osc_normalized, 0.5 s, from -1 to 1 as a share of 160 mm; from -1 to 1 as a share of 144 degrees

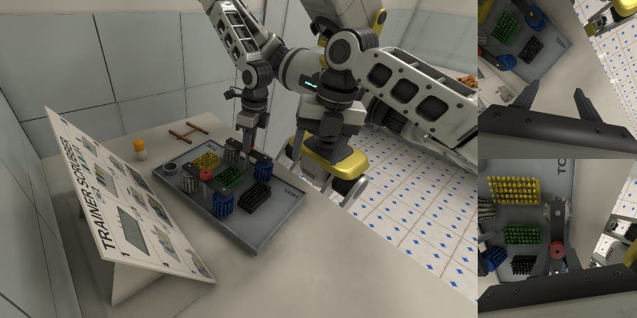R 265 -70 112, 0 0 -100, -89 -45 0, 27. L 280 150 222, 0 0 -100, -68 73 0, 68. Base. Camera 664 355 511, -51 -60 -61, -79 61 7

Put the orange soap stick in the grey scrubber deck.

[0.000, 0.002, 0.012, 0.000, 0.000, 0.000, 0.26, 0.000, 0.000, 0.000, 0.000, 0.000, 0.000, -0.24, 0.000, 0.000, 0.000]
